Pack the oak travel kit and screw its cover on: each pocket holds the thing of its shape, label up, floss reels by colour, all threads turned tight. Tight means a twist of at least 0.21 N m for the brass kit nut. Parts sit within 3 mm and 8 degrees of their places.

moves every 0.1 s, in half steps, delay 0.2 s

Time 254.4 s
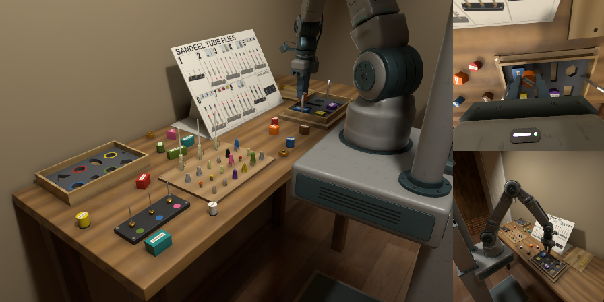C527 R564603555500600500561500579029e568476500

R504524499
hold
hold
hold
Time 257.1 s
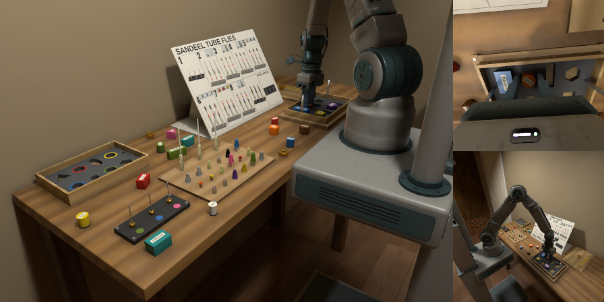C527 R568614557500600500562500579037e569482507

R474430488500492500497
R447428479500484500500
R423438469500478500500
R407452461498472501500
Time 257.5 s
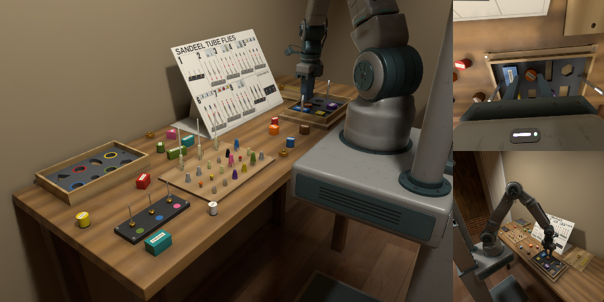C527 R566604556500600500560500580035e569477500

R401462456498470501500
R400470453500470500500
R399476449500470500500
R400482446500468500500
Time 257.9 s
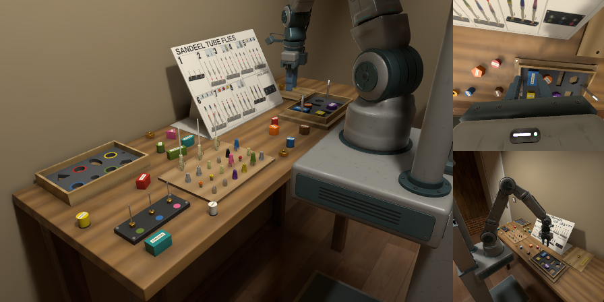C527 R549593548500600500544500590034e565471490

R402486446500468500500
R401490442500468500500e467498472
R403492439498468501500
R404496437498468501500
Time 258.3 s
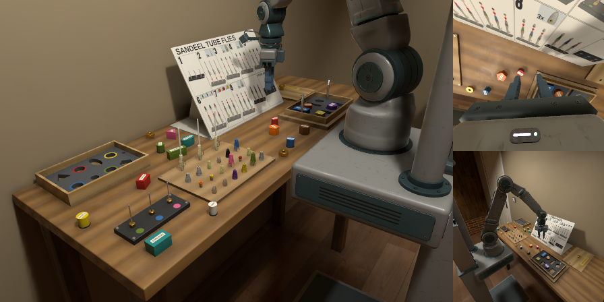C527 R526589536500600501521499598034e559469481

R406498436500468500500
R407500434500468500500
R409502431500468500500
R410506429499468502500
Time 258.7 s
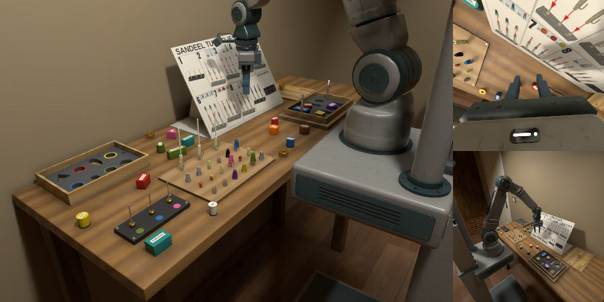C527 R509588524500600500501500600034e554469478

R412508427499468502500
R414510426500468500500
R415514424500468500500
R417518423500468500500
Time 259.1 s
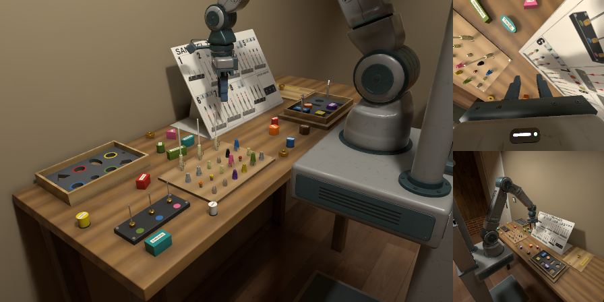C527 R491589510500600500479500598034e546471475

R421522422500468500500
R425528421500470500500
R429536422501470502500
R438546432499474502500
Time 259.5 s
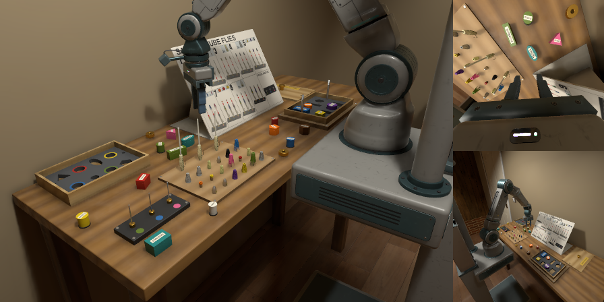C527 R475592494501600500457500590034e537476473

R452552445498480501500
R470554465500488500500
R485550481
R496536495501498502500
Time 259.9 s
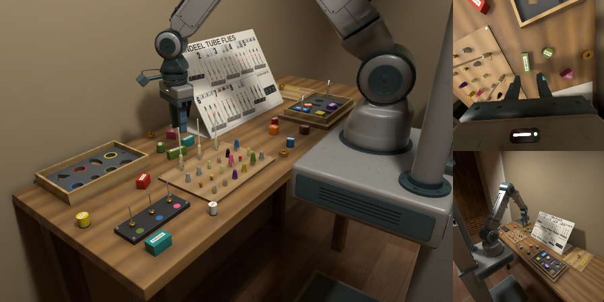C527 R462601480500600500442500581034e526483470

R500522500
R500510500
hold
hold
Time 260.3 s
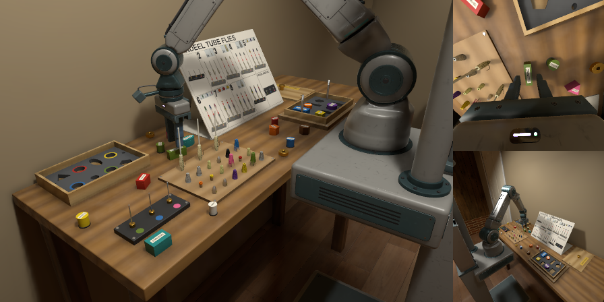C527 R460609478500600500439500579034e521487470

hold
R501508502
R501520502
R501526502
R500524500
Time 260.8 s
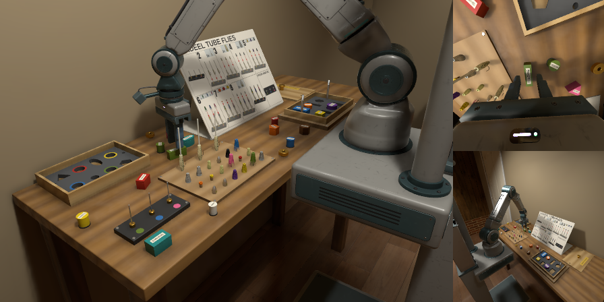C527 R460610477500600500439500580034e520488470

R500518500
R500512500
R500506500
hold
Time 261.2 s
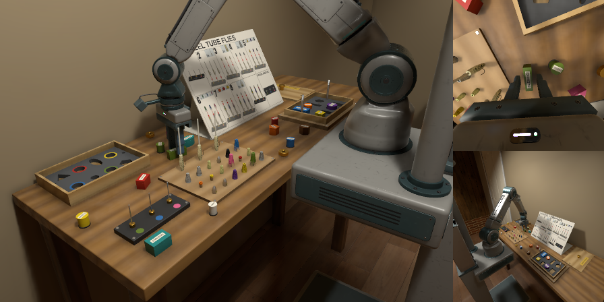C527 R460615478500600500439500580034e518490471

hold
R500500500500500500467
hold
hold
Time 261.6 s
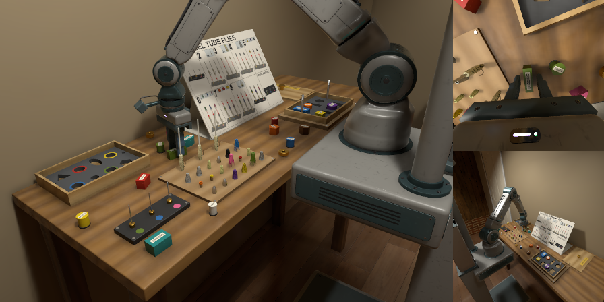C527 R460615478500600500439500580034e517491471

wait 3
R500482500
R501462502
R509440510500502500500
R518428522500506500500
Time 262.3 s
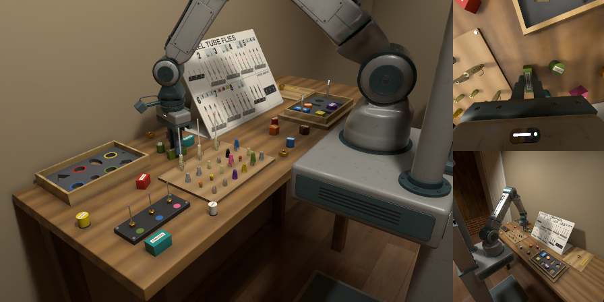C527 R460615477500600500439500580016e518490471

R536424542500514500500
R552432561500520500500
R567446573499524498500
R571456578499528498500
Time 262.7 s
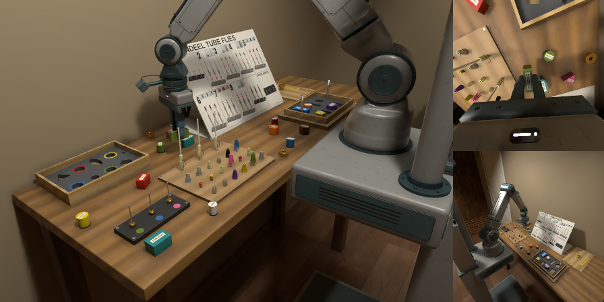C527 R463601482499600500443499582016e527482471

R576466581499530498500
R580472580500530500500
R582478579500528500500
R584482579500528500500
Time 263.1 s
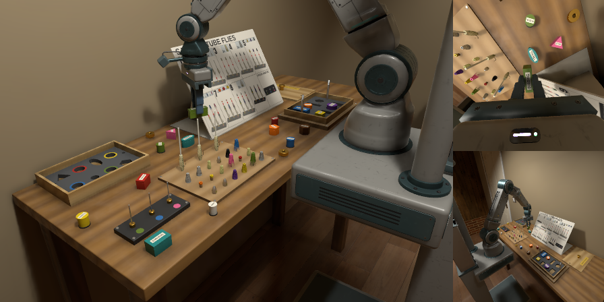C527 R477592497500600500460500591016e539475474

R585488576500530500500
R587490576500530500500
R590492573500530500500
R591494575499530498500
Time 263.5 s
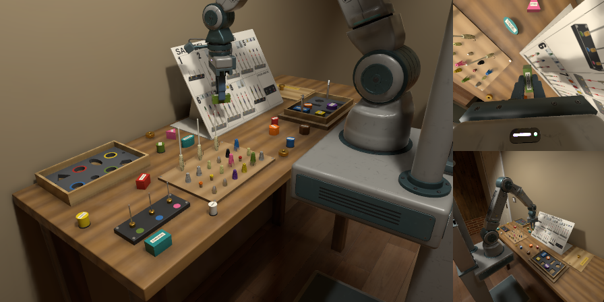C527 R496588515500600500482500598016e551470478

R592498570499530498500
R594500570500530500500
R595502567502530499500
R596504565502530499500
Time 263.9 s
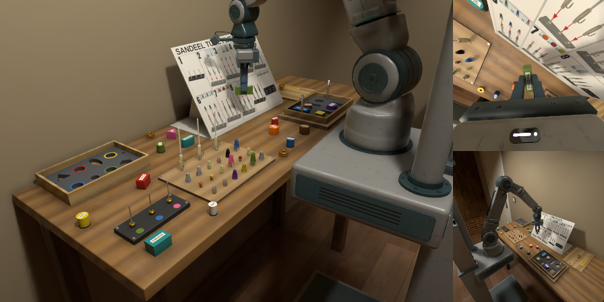C527 R514587530500600499503501600016e558469481

R596508563499530498500e518504522
R597510561500530500500
R599512560500530500500
R601514558502530499500
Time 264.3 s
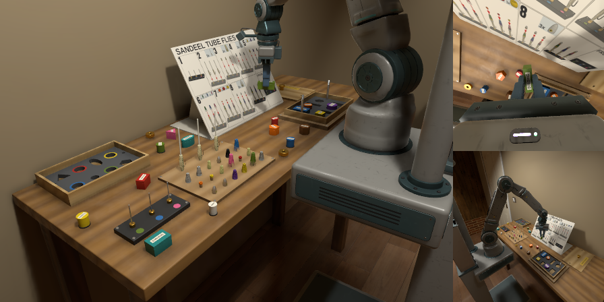C527 R534588544500600500524500597016e562470486

R600518556500530500500
R599524552500528500500
R599530550500528500500
R596538547501528498500
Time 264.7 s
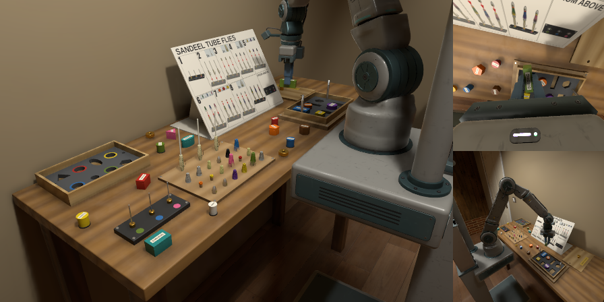C527 R551591554500600500542500591016e566472492

R583548540501524498500
R566556528500518500500
R540558516500510500500
R517552508
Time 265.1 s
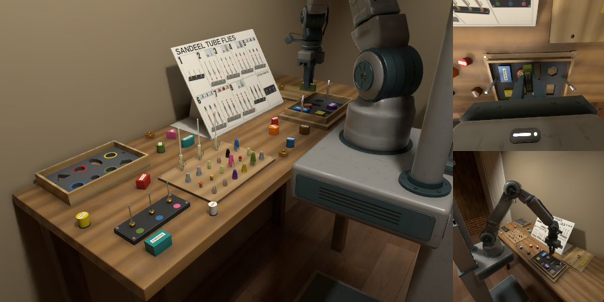C527 R572600564500600500559500581016e572479504

R502538501
R500524500
hold
hold
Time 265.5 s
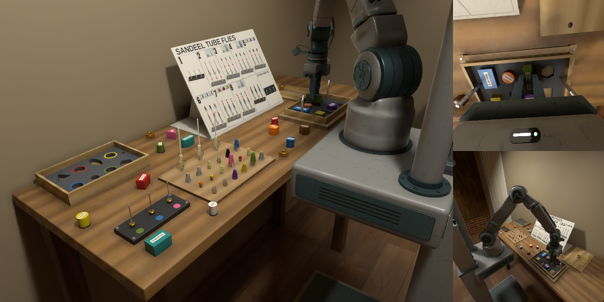C527 R575609566500600500561500579016e572483509

R498500499
hold
hold
R502502499500502500500
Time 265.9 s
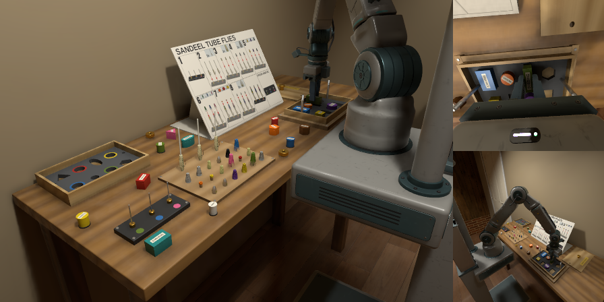C527 R575610566500600500561500579016e572484510

R502504499
R502506499
R500508500
R500512500
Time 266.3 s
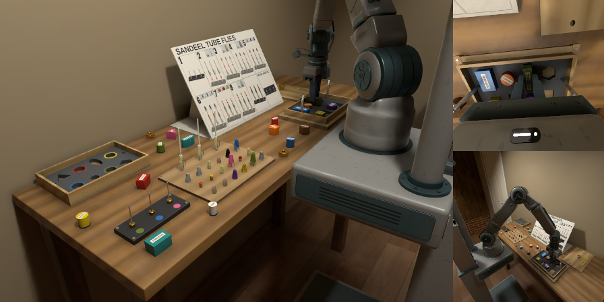C527 R575611566500600500562500578016e572484510

R500516500
R500514500
R500510500
hold
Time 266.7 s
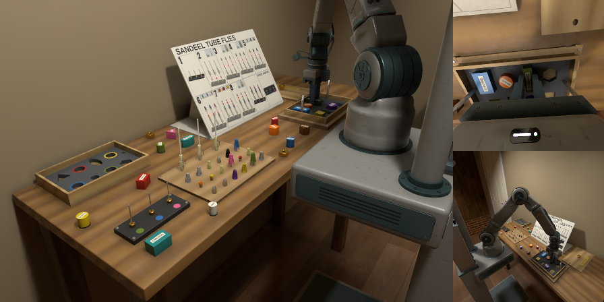C527 R575613566500600500562500578016e572485512

hold
R500500500500500500510
R500500500500500500508
hold
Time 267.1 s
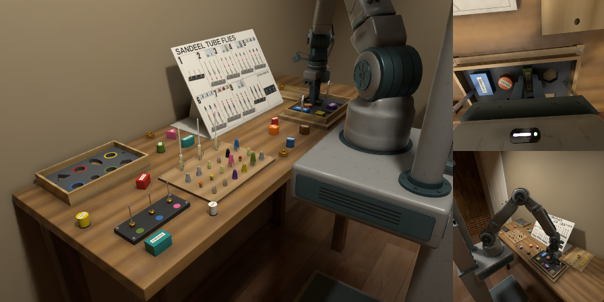C527 R575614566500600500562500578016e572486512

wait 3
R500484500
R499464498
R495440491
R486426479500500500536
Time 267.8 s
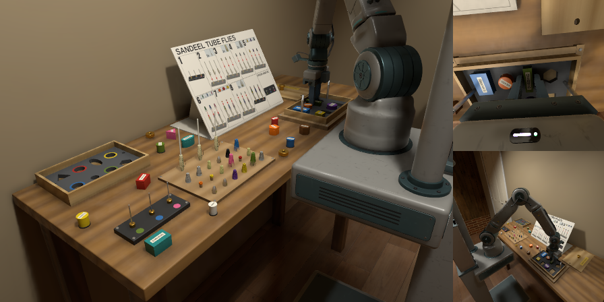C527 R575613566500600500562500578024e573486512

R472422458
R458428437
R449440419500502500500
R443452412
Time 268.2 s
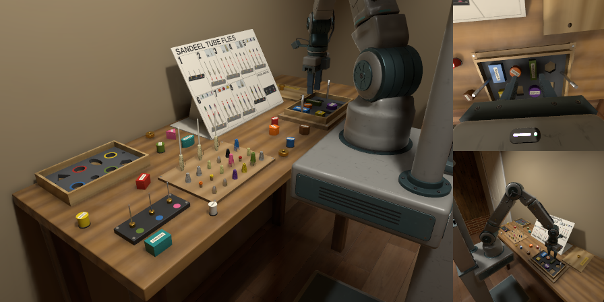C527 R573600562500600500562500578060e572477501

R442462408
R439470407
R439474407
R439476405
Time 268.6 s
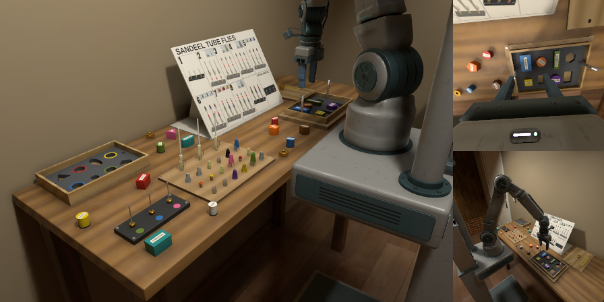C527 R562589544500600501563499578060e570467484

R439480405
R438484403
R439486405
R437488405
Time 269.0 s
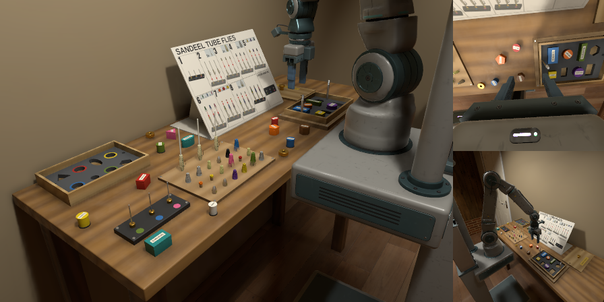C527 R550584525500600501563499578060e572462468

R436490403
R436490403
R438492403
R438494403
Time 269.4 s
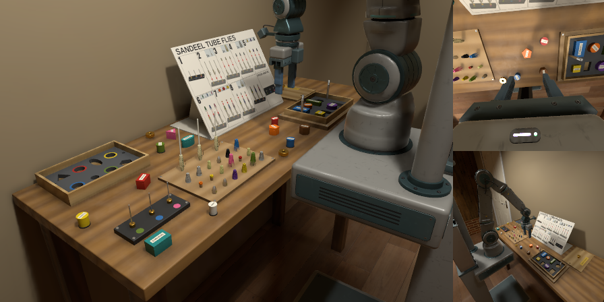C527 R538582505501600501563499578060e575459457

R438496403
R436498403
R436498403497502503500
R436500403
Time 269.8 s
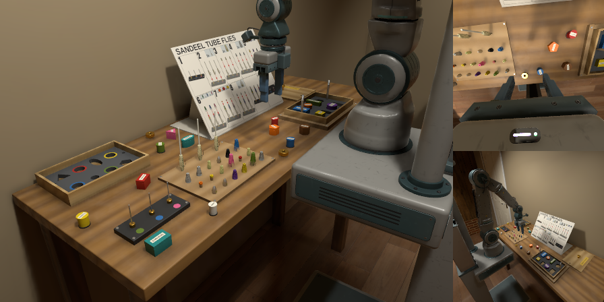C527 R526580485501600501563499578060e576459451

R436502403
R436504401
R436504401
R436506401
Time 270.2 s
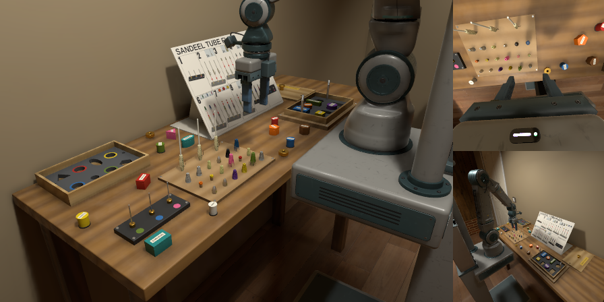C527 R513580466500600501564500577060e573459450

R436508403
R436508403
R436510403
R438512403
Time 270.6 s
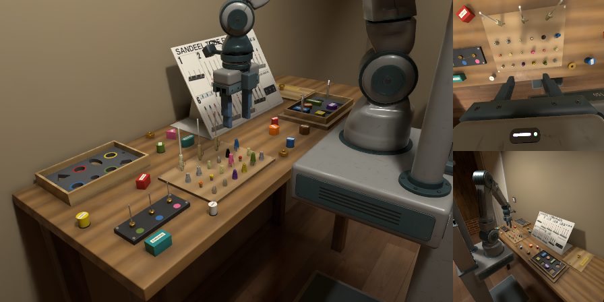C527 R499582443500600501564500577060e560462449

R438514403
R438516403
R439518405
R439522407
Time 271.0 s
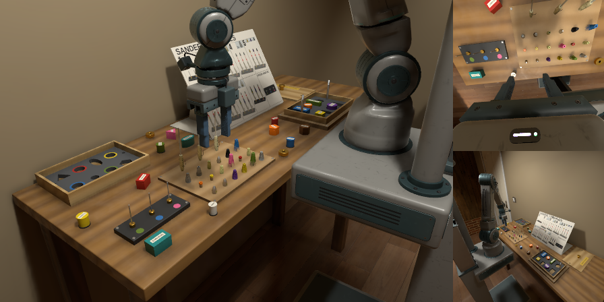C527 R487584423500600501564500577060e545467445

R441526406
R441530406500500500500
R442538410
R443546414
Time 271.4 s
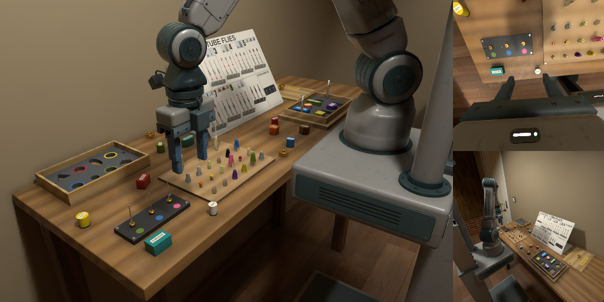C527 R475589404500600501564500577060e531475437

R453556428498502501500
R464560443
R479560468
R489554484
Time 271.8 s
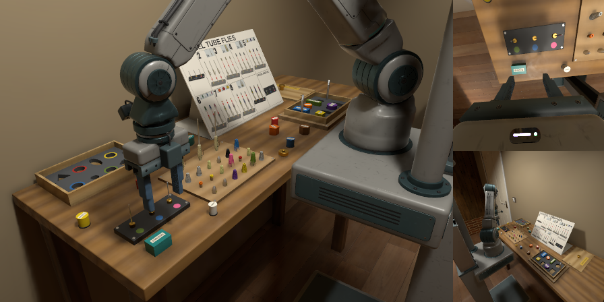C527 R465599387501600500564499577060e519487427

R497538497
R499522498
R501510502
hold
